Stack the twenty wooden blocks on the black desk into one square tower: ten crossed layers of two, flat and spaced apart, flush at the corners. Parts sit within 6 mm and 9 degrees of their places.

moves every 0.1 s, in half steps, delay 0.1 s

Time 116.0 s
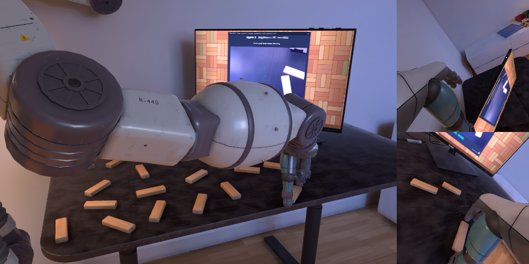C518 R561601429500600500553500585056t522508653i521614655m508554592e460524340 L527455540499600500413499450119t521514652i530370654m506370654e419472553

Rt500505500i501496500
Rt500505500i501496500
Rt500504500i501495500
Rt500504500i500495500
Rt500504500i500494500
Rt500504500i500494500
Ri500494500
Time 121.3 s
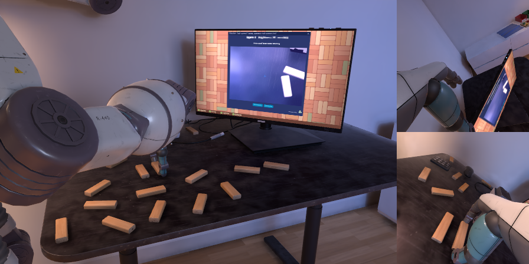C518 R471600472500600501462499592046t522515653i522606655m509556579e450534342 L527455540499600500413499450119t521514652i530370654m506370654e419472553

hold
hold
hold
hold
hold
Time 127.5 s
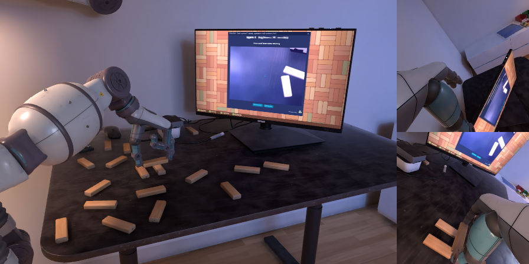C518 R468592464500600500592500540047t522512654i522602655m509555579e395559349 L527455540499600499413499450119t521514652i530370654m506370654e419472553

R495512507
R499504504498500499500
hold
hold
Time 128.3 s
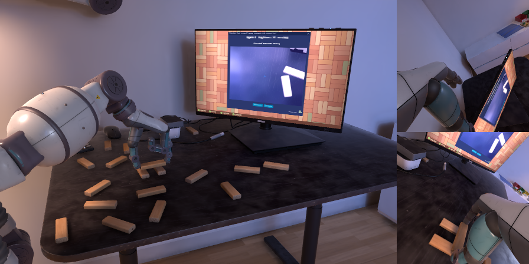C518 R467595464500600499592501539047t522512654i522602655m509555579e394560350 L527455540499600500413499450119t521514652i530370654m506370654e419472553

R500510496
R501510498
R501508498
R500506500
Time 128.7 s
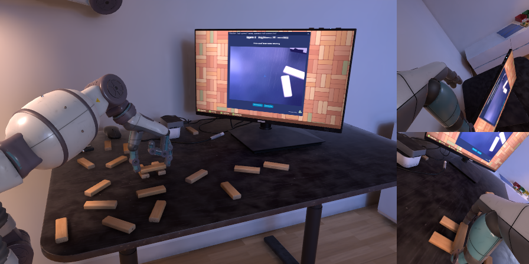C518 R467597463500600499592501539047t522512654i522602655m509555579e393559350 L527455540499600500413499450119t521514652i530370654m506370654e419472553

R500506500
R500506500
R500506500
R500500500
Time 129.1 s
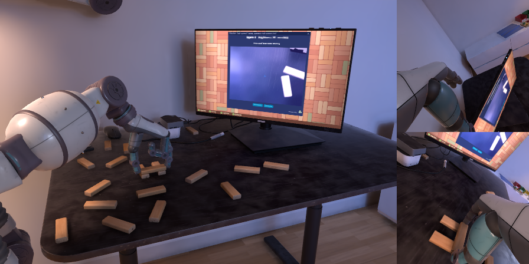C518 R467598463500600499592501539047t522512654i522602655m509555579e393559350 L527455540499600500413499450119t521514652i530370654m506370654e419472553

hold
hold
hold
hold
hold
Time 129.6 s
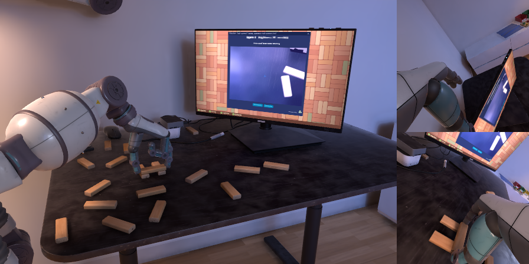C518 R467598463500600499592501539049t522511654i521604655m509555579e393559350 L527455540499600500413499450119t521514652i530370654m506370654e419472553

Rt501509500i501492500m500501499
R500502500t500504500i500497500
Rt500499500i500501500m500499500
Rm500499501
R500500500t500499500
R500498500t500499500i500501500
R500496500t500498500i500502500
R500494500t500493500i500507500m500500503
R500484500t500491500i500510500m500500507
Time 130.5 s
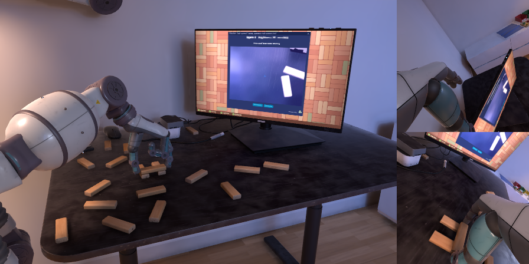C518 R467597463500600499592500539051t522509654i521605655m509555580e393559350 L527455540499600500413499450119t521514652i530370654m506370654e419472553

R502474501t500491500i500510500m500500507
R518470502500506500500m500500508
R543470505500512500500m500500506
R576476507500518500500m500500505
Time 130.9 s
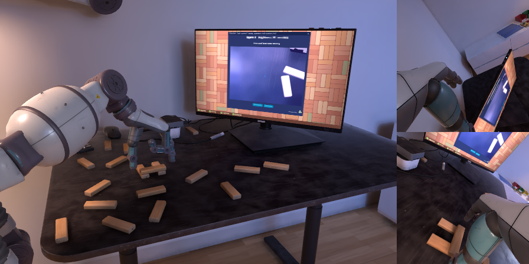C518 R470592463500600499593500536066t522499654i521616655m509555589e395560353 L527455540499600500413499450119t521514652i530370654m506370654e419472553

R601482510500524500500e549508558
R617488511500528500500e558506568
R624492511501530498500e558502573
R624496511501530498500e558498575
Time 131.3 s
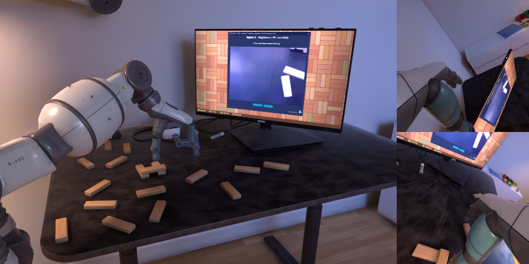C518 R491589465499600500598501519067t522499654i521616655m509555592e407561367 L527455540499600500413499450119t521514652i530370654m506370654e419472553

R621498513501530498500e562494576
R622502511501530498500e565488573
R624504511499530497500e588476551
R626504512499530497500e595468548
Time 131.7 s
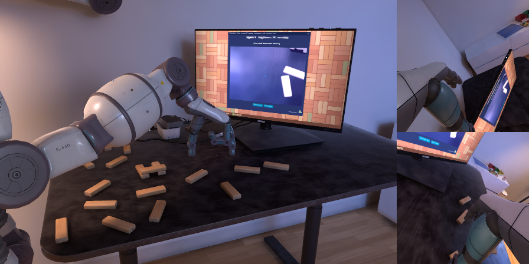C518 R520589468499600500600501495067t522499654i521616655m509555592e422558382 L527455540500600500413499450119t521514652i530370654m506370654e419472553

R624508510501530498500e587464553
R622514511501530498500e591456548
R622512511501530496500e588452551
R610518509501528496500e572454554
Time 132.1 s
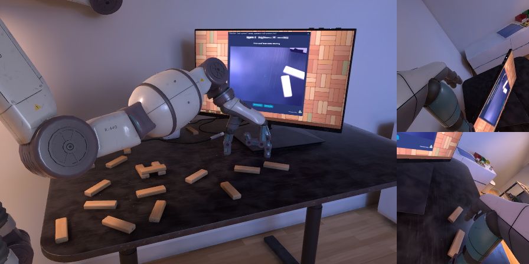C518 R543591471499600500597501476067t522499654i521616655m509555592e442549393 L527455540500600500413499450119t521514652i530370654m506370654e419472553

R588524509501522496500e566452539
R562522506500514496500e549462522
R536518501499508497500e525480513
R509516499
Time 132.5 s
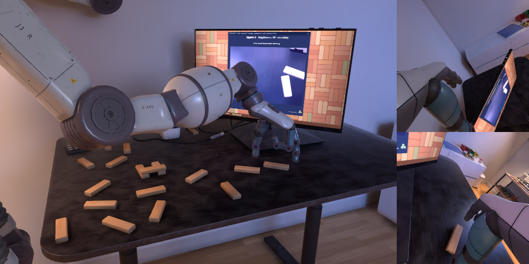C518 R560595472500600500593500462067t522499654i521616655m509555592e453541401 L527455540500600500413499450119t521514652i530370654m506370654e419472553

hold
R502496501
hold
hold
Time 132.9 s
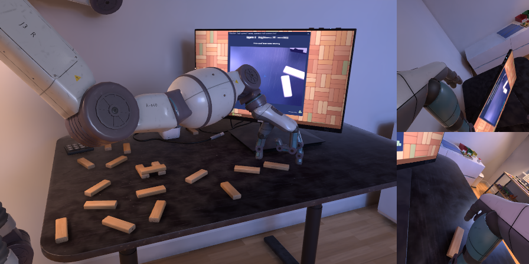C518 R561596472500600500592500462067t522499654i521616655m509555592e453541400 L527455540500600500413499450119t521514652i530370654m506370654e419472553

hold
R495510502t500502500i500498500
R490522503t500503500i500497500
R489526500t500503500i500497500
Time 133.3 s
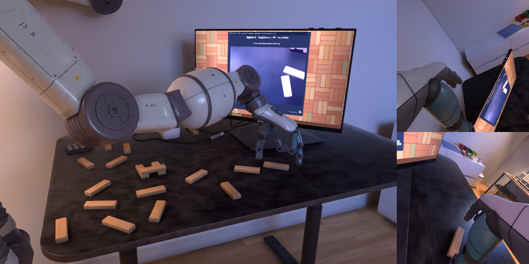C518 R560598472500600500592500462065t522500654i521615655m509555592e452542401 L527455540499600500413499450119t521514652i530370654m506370654e419472553

R496516500t500503500i500497500
R500510500t500503500i500497500
R500508500t500503500i500497500
Rt500503500i500497500
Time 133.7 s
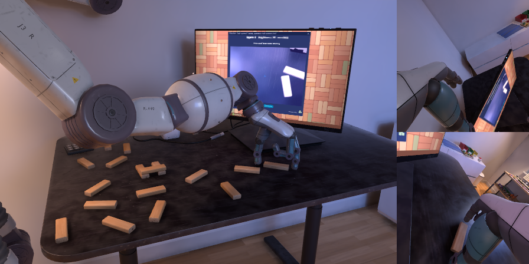C518 R559601473500600500592500462059t522504654i521611655m509555592e451542401 L527455540500600500413499450119t521514652i530370654m506370654e419472553

Rt500503500i500497500
Rt500503500i500497500
Rt500503500i500497500
Rt500503500i500497500
R501500498501500498500t500504500i500497500
Ri500496500
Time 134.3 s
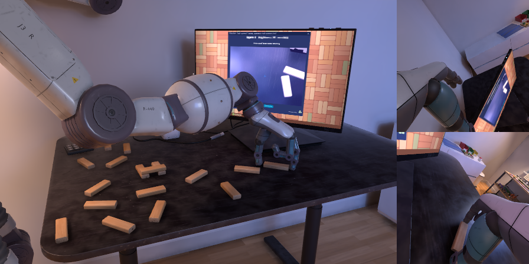C518 R559601473500600500592500462053t522507654i522606655m509555592e451543401 L527455540499600500413499450119t521514652i530370654m506370654e419472553

Rt500504500
Rt499504500i500496500
Ri500496500
Rt500501500i500499500
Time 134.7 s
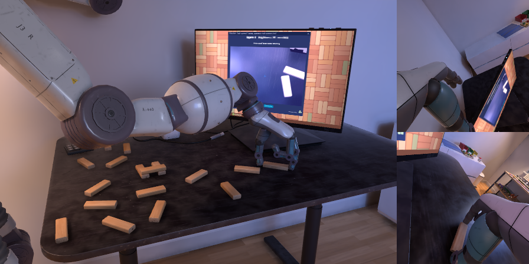C518 R559601472500600501592500462049t522509653i522603655m509555592e451543400 L527455540499600500413499450119t521514652i530370654m506370654e419472553

Rt500505500i500497500m500500499
Rt501508500i501493500m500499496
Rt501509500i501492500
Rt500510499i501491499m500500496
Rm500500496
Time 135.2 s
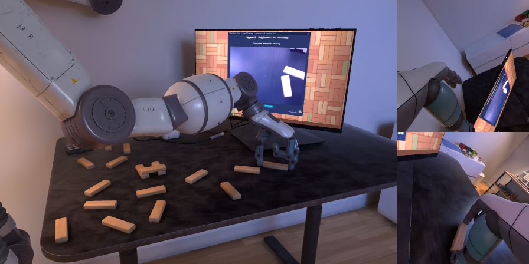C518 R559601472500600501592500462047t522510653i522601655m509554589e451543400 L527455540499600500413499450119t521514652i530370654m506370654e419472553

R500498500i500491499m500500496
R500488500m500500496
R496476500500498500500t501510500m500500496
R474468501500494500500
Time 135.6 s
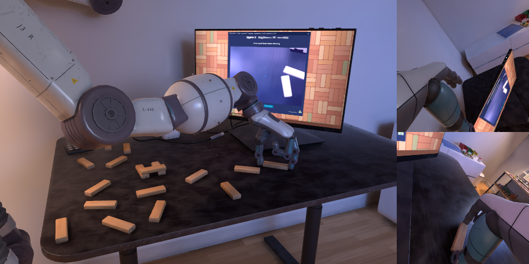C518 R559600472501600501592500462047t521511653i521601654m509554584e451543400 L527455540499600500413499450119t521514652i530370654m506370654e419472553

R447468500499488502500m500500496
R414472502499480502500e462530446
R390476504500474500500e450534433
R375484503499472502500t500510500m500502499e443534430
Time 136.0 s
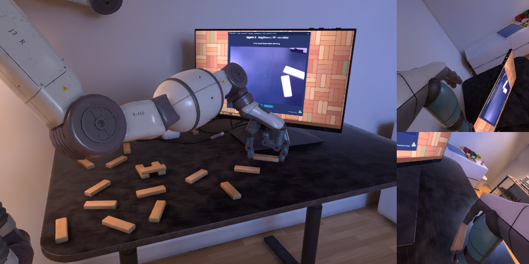C518 R546593473501600500596500472047t522511653i521601654m509554580e443549389 L527455540499600499413499450119t521514652i530370654m506370654e419472553

R373490504499470502500e442532432
R371494504499470502500e444526432
R369496503499470504500e445522435
R371494504499470504500e448516438
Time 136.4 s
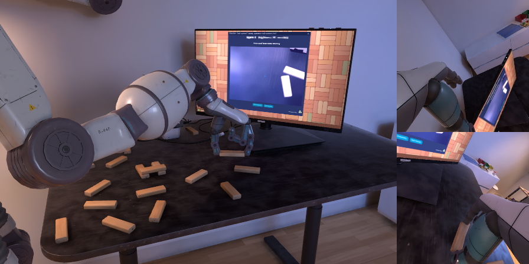C518 R519590473501600500600499493048t522511653i521601654m509556579e431555374 L527455540499600499413499450119t521514652i530370654m506370654e419472553

R371500504501470503500e450512439
R371502504501470503500e452508440
R371504504499470504500e454506445
R375506503499470504500e457504448
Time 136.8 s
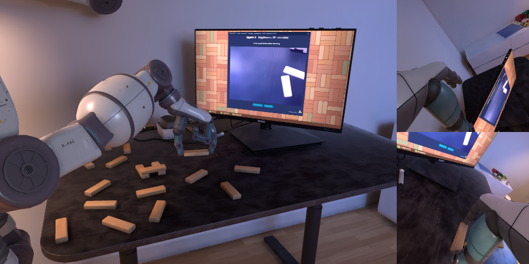C518 R493590474501600501599499515048t522511653i521601654m509556579e421557362 L527455540499600499413499450119t521514652i530370654m506370654e419472553

R382512501500472504500e460502451
R397514502501476503500e467500458
R416516503499480502500
R442524502499486502500
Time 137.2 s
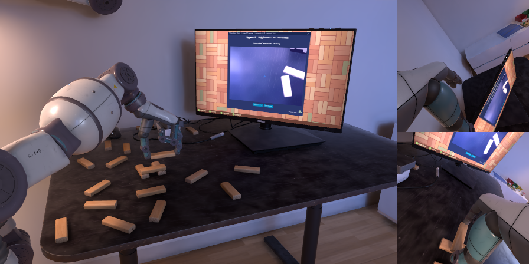C518 R469592474501600501594499533048t522511653i521601654m509556579e413557353 L527455540499600500413499450119t521514652i530370654m506370654e419472553

R464532499501492503500
R483530500501496503500
R496522500
hold
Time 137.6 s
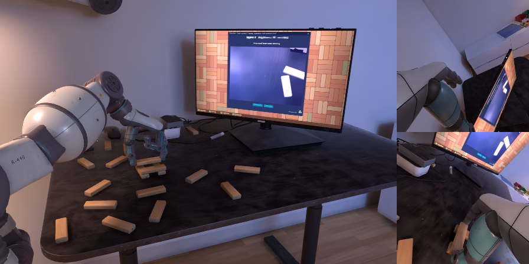C518 R463598475500600501592500538048t522511653i521601654m509556579e410557351 L527455540499600500413499450119t521514652i530370654m506370654e419472553

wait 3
Rt500507500i501493500
Rt500502500i500498500
Rt500499500i500501500
hold
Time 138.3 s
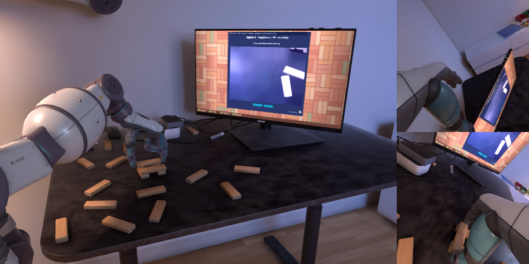C518 R463598475500600501592500538049t522510653i521602654m509556579e410557351 L527455540499600500413499450119t521514652i530370654m506370654e419472553

Rt500499500i500501500
R500498500t500499500i500501500
R500496500t500497500i500503500
R500494500t500494500i500508500m500499504
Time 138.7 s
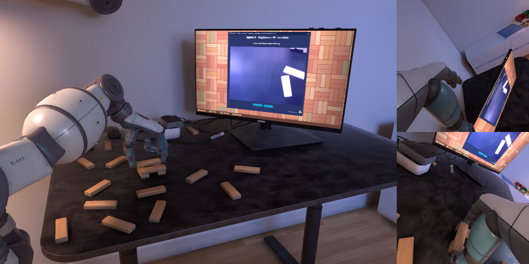C518 R463598474500600501592500538051t522509653i521604654m509556579e410557351 L527455540499600500413499450119t521514652i530370654m506370654e419472553

R500486500m500498508
R500478500t500498500m500498509
R500464500i501501500m500499509
R500456500m500500506
